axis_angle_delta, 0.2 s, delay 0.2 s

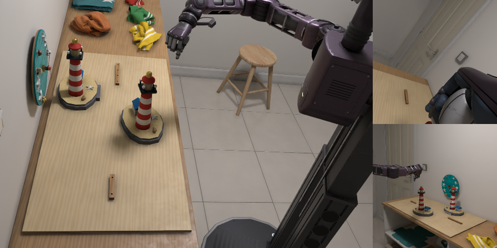R 547 -72 353, 0 33 -94, 20 92 33, 0, tips 18 37 68, 15 37 104, 5 37 63, -9 34 56, -19 32 50. Base. Camera 334 1066 1032, 9 -76 -64, -95 -25 17

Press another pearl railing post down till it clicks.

position: 3.5 0.3 -4.3; rotation: 0.05 0.03 -1.00 3.8; thumb: 0.0 0.0 0.0; index: 0.0 0.1 0.0; middle: 0.0 0.0 0.0; ring: 0.0 0.0 0.0; little: 0.0 0.0 0.0
base: 0.0 0.0 0.0
